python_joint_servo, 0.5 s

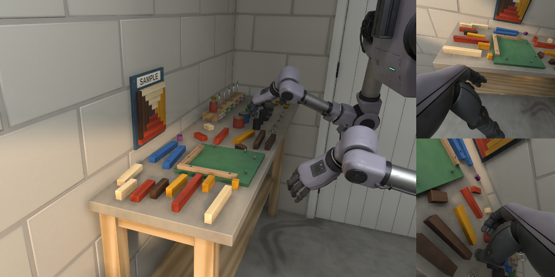R joints -10 17 126 -17 -84 5, 387 -428 967, -9 -48 -87, 99 -17 0, 37, tips 15 21 124, 23 73 125, 5 73 125, -11 40 66, -27 38 60. L joints -34 12 135 -145 70 -153, 237 69 930, -19 -63 -75, -96 -5 28, 96, tips 15 12 123, 26 -105 124, 5 -106 125, -16 -106 122, -40 -102 103. Torso joints 760. Base. Camera 407 976 1387, 14 -92 -36, -99 -15 2
right.servo_j([-0.173, 0.292, 2.192, -0.300, -1.468, 0.079])
right.gripper.move(0.037)
right.move_thumb(0.015, 0.021, 0.124)
right.move_index(0.023, 0.073, 0.125)
right.move_middle(0.005, 0.073, 0.125)
right.move_ring(-0.011, 0.040, 0.066)
right.move_little(-0.027, 0.038, 0.060)
left.servo_j([-0.597, 0.202, 2.352, -2.522, 1.213, -2.668])
left.gripper.move(0.096)
left.move_thumb(0.015, 0.012, 0.123)
left.move_index(0.026, -0.105, 0.124)
left.move_middle(0.005, -0.106, 0.125)
left.move_ring(-0.016, -0.106, 0.122)
left.move_little(-0.040, -0.102, 0.103)
torso.move(0.760)
base.move(0.000, 0.000, 0.000)

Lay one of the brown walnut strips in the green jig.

right.servo_j([-0.413, 0.776, 2.145, 0.285, -1.076, 0.637])
right.gripper.move(0.029)
right.move_thumb(0.015, 0.025, 0.124)
right.move_index(0.023, 0.069, 0.125)
right.move_middle(0.005, 0.069, 0.125)
right.move_ring(-0.011, 0.040, 0.067)
left.servo_j([-0.597, 0.204, 2.353, -2.522, 1.212, -2.667])
